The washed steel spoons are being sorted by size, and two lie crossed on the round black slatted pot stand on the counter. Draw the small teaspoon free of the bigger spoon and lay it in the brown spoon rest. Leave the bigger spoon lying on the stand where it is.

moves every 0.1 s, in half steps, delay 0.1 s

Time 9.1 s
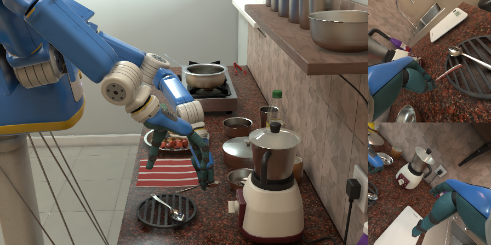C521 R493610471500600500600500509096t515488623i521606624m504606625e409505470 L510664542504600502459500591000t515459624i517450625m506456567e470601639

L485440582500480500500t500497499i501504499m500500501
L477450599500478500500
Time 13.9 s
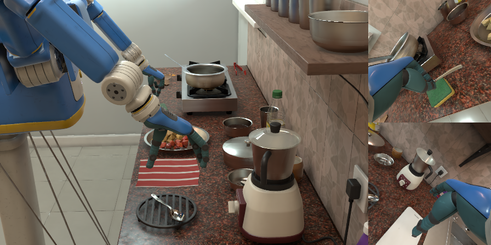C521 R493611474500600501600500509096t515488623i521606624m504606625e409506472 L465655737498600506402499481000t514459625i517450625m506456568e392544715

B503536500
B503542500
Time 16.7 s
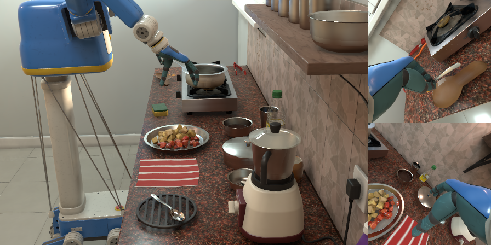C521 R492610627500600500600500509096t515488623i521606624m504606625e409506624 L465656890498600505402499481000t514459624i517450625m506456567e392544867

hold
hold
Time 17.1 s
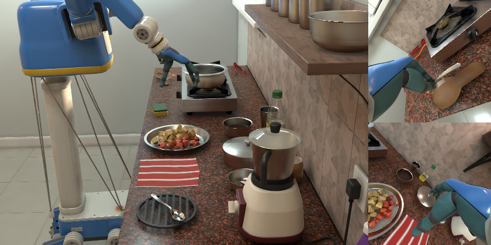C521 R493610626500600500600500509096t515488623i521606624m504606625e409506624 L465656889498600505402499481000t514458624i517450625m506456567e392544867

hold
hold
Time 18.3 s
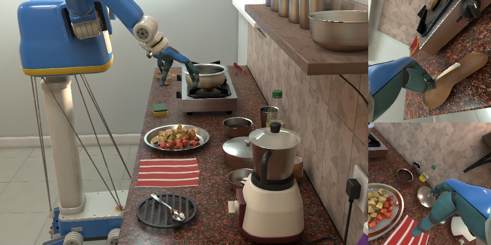C521 R493610627500600500600500509096t515488623i521606624m504606625e409505624 L466671887492597522405500468000t514458624i517450625m506456566e392559870

L499516498507496502500
L499510498506498501500
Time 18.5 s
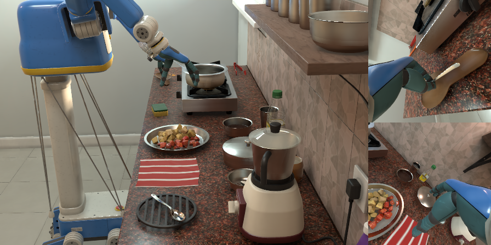C521 R493610627500600500600500509096t515488623i521606624m504606625e409505624 L466673887491596525406500466000t514458624i517450625m506456566e393562870

L499504498506498501500
hold
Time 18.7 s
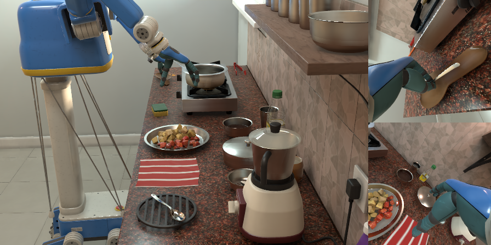C521 R493610627500600500600500509096t515488623i521606624m504606625e409506625 L466674887490596527406500466000t514458624i517450625m506456566e393564870

hold
hold
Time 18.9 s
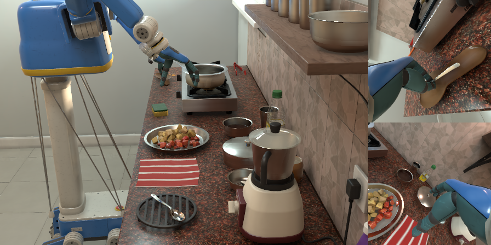C521 R492610627500600500600500509096t515488623i521606624m504606625e409506625 L466675887490595528406500465000t514458624i517450625m506456566e393565870

hold
hold
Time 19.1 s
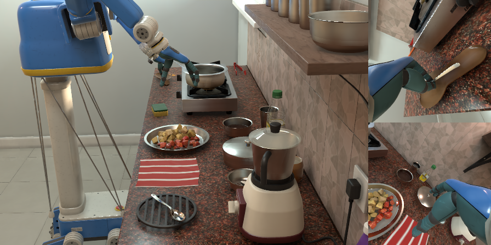C521 R493610627500600500600500509096t515488623i521606624m504606625e409506625 L466675887490596528406500465000t514458624i517450625m506456566e393565870

L500496497
hold
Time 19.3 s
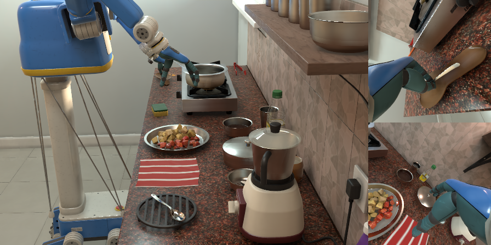C521 R493610627500600500600500509096t515488623i521606624m504606625e409506625 L466675887490596528406500465000t514458624i517450625m506456566e393565870

hold
hold
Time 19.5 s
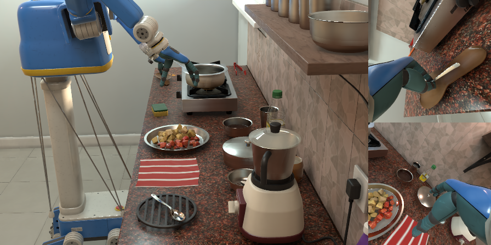C521 R492610627500600500600500509096t515488623i521606624m504606625e409506625 L466675886490596528406500465000t514458624i517450625m506456566e393565870

Lt501495499i500504499m500500502
L499496498t501498500i500501500m500500505
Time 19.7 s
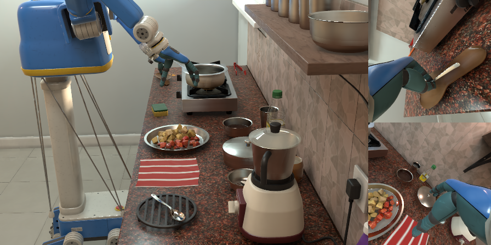C521 R493610627500600500600500509096t515488623i521606624m504606625e409506625 L466675886490596528406500465000t514458624i517449625m506456566e393565870

L499494498t501506500i499493500m500500506
L497490500t501513500i498486500m500500505
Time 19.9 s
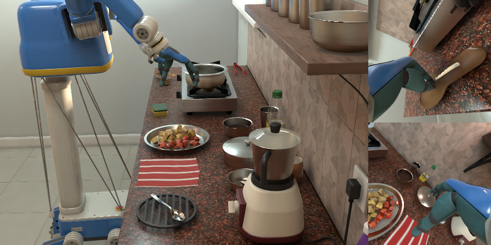C521 R492610627500600500600500509096t515488623i521606624m504606625e409506625 L466675886490596528406500465000t514459625i517448626m506457570e393565870

L497484500
L497476500i499491500
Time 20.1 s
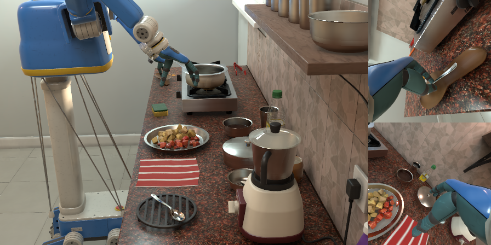C521 R493610627500600500600500509096t515488623i521606624m504606625e409506625 L466674886490596528406500465003t515467625i516440626m506456573e393565870

L499460498m500500501
L499442498
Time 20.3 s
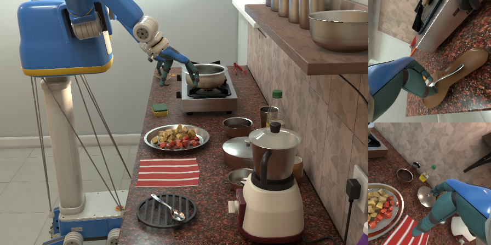C521 R493610627500600500600500509096t515488623i521606624m504606625e409506625 L466672887490595528406500465010t515471625i515436626m506456574e393563870

L493424501
L486414499
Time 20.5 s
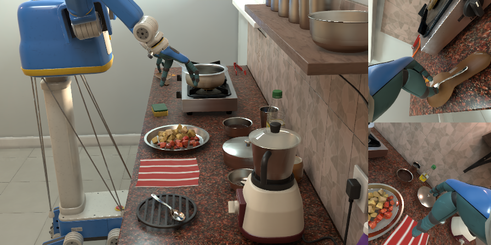C521 R493610627500600500600500509096t515488623i521606624m504606625e409506625 L466666887490596528406500465011t515472625i515435626m506456574e393558870

L476412499
L467412498
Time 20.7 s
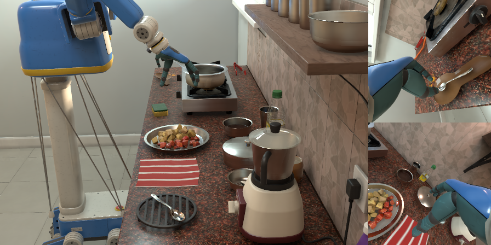C521 R493610627500600500600500509096t515488623i521606624m504606625e409506625 L465657887490596528406500465011t515472625i515435626m506456574e392550869

L460420499
L460432499
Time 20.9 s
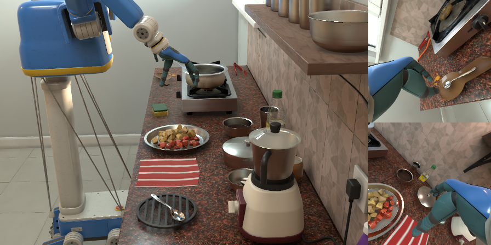C521 R492610627500600500600500509096t515488623i521606624m504606625e409506625 L461649887490595528406501465011t515472625i515435626m506456574e392540866

L469450500
L480468501
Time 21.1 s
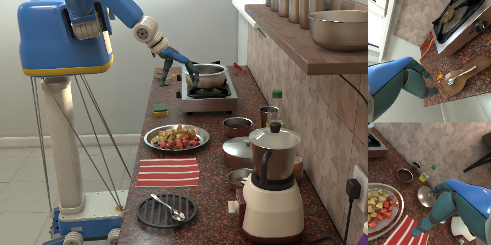C521 R492610627500600500600500509096t515488623i521606624m504606625e409506625 L458643887490595528406501465011t515472625i515435626m506456574e391531862

L488484502
hold
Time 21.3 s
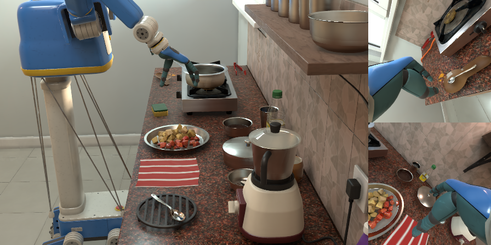C521 R492610626500600500600500509096t515488623i521606624m504606625e409506625 L456641887490596528406500465011t515472625i515435626m506456574e391527860

hold
L499498498
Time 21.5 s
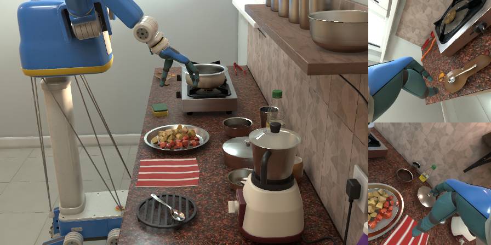C521 R493610627500600500600500509096t515488623i521606624m504606625e409506625 L456640887490596528406500465011t515472625i515435626m506456574e391526860

hold
hold
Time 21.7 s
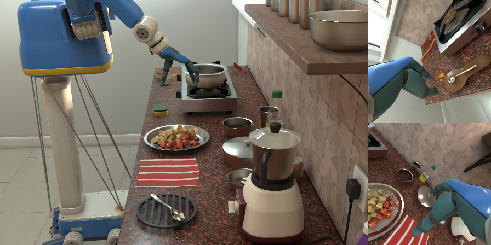C521 R493610627500600500600500509096t515488623i521606624m504606625e409506625 L456640887490596528406500465011t515472625i515435626m506456574e391526860

hold
hold
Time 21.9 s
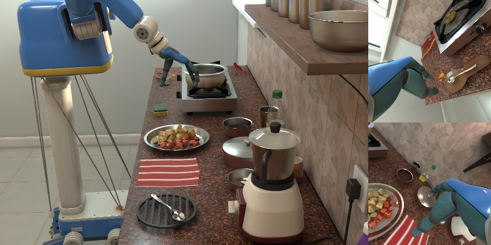C521 R493610627500600500600500509096t515488623i521606624m504606625e409506625 L456640887490596528406500465011t515472625i515435626m506456574e391526860

hold
hold
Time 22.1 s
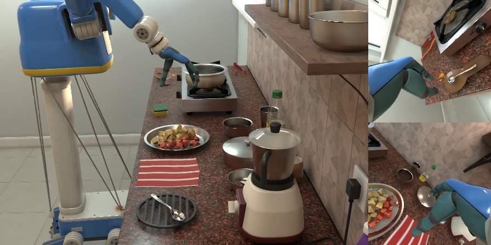C521 R493610627500600500600500509096t515488623i521606624m504606625e409506625 L456640887490596528406500465011t515472625i515435626m506456574e391526860

done
